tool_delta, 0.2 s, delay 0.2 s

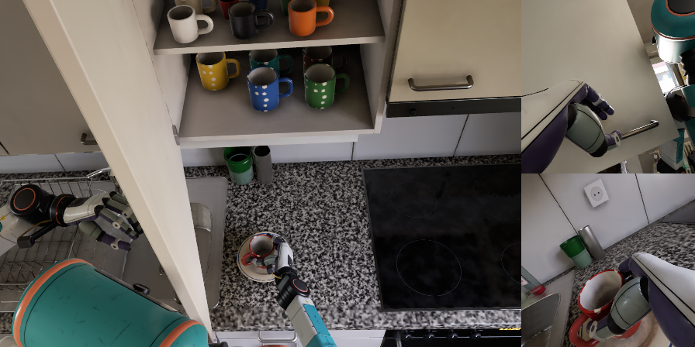R -103 1293 736, -75 42 51, 56 0 83, 75, tips 15 1 123, 21 94 122, 4 88 123, -13 89 119, -28 87 105. L -315 760 465, 75 50 -42, -60 79 -13, 29, tips 15 -26 122, 21 -69 123, 4 -70 123, -13 -69 119, -28 -72 108. Camera 1362, -6 78 62, 100 8 0

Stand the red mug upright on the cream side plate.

R499499501500500500518t500491499i500511496m500512500r500512500l500510496 L500500500500500500499t500500500i500500500m500500500r499501500l500500500
